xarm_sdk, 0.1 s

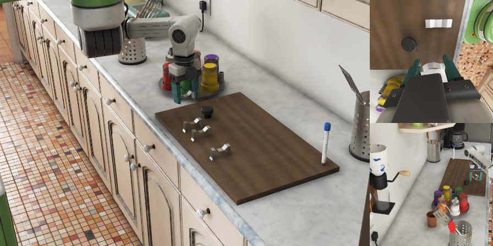R 619 82 994, 1 0 -100, -98 -18 -1, 59. Base. Camera -71 -1427 1824, 36 79 -49, 90 -43 -3
arm.set_servo_cartesian([618.7, 82.3, 994.2, -179.7, -0.2, -79.8])
arm.set_gripper_position(536)
base.move(0.0, 0.0, 0.0)

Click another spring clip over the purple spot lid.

arm.set_servo_cartesian([643.2, 110.1, 1013.8, -179.7, -0.2, -70.3])
arm.set_gripper_position(450)
base.move(0.1, 0.1, 0.0)
